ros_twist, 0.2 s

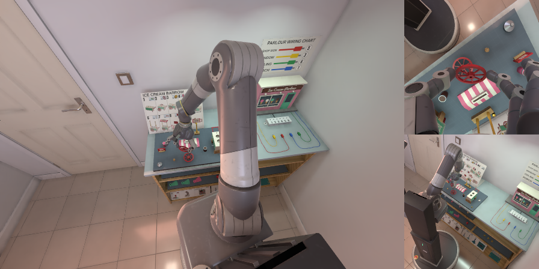R 507 56 138, -12 18 -98, 78 63 2, 60, tips 0 -44 176, 30 100 173, 0 39 177, -30 100 174. Base. Head -21 52. Camera 10 129 882, 58 -23 -78, -36 -93 0

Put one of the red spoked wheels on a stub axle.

twist: {linear: {x: 0.009, y: -0.091, z: 0.008}, angular: {x: 0.31, y: 0.33, z: 1.14}}
gripper: {position: 0.045}
thumb: {thumb_x: 0.000, thumb_y: 0.000, thumb_z: 0.000}
index: {index_x: 0.000, index_y: 0.000, index_z: 0.000}
middle: {middle_x: 0.000, middle_y: 0.000, middle_z: 0.000}
ring: {ring_x: 0.000, ring_y: 0.000, ring_z: 0.000}
cmd_vel: {linear: {x: 0.000, y: 0.000}, angular: {z: 0.00}}
head: {pan: 0.00, tilt: 0.00}
